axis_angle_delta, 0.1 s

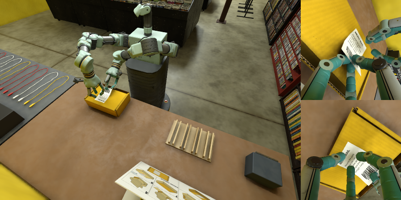R 614 -112 125, 2 0 -100, -100 2 -2, 26, tips 0 -21 146, 18 10 146, -18 10 147. L 530 -94 103, 83 -2 -56, 56 -1 83, 0, tips 0 10 146, 7 -3 147, -6 -3 147. Base. Camera 1037 429 768, -60 -24 -76, -38 93 0

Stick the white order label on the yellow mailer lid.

right position: -0.2 1.7 -2.0; rotation: 0.86 -0.49 -0.14 0.1; gripper: 2.6; thumb: 0.0 0.0 0.0; index: 0.0 0.0 0.0; middle: 0.0 0.0 0.0
left position: 0.0 0.1 -0.1; rotation: 0.39 0.85 0.36 0.1; thumb: 0.0 -0.3 -0.2; index: -0.5 0.2 -0.3; middle: 0.5 0.2 -0.3
base: 0.0 0.0 0.0
